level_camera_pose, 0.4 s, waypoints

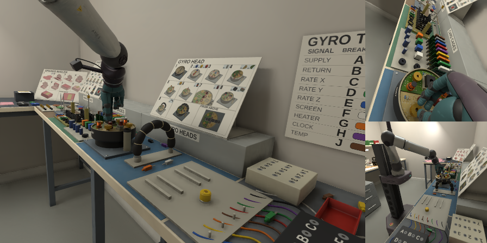R -255 157 709, 0 100 -2, -35 2 94, 3, tips 16 38 124, 23 56 125, 6 56 125, -9 40 66, -21 39 60. Base. Camera 1081, 1 21 98, 100 -7 0
R436539427500600498465502594003t500500500i500500500m500500500r500500500l500500500 B500500500

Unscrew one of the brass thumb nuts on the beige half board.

R436539427500600500533500595004
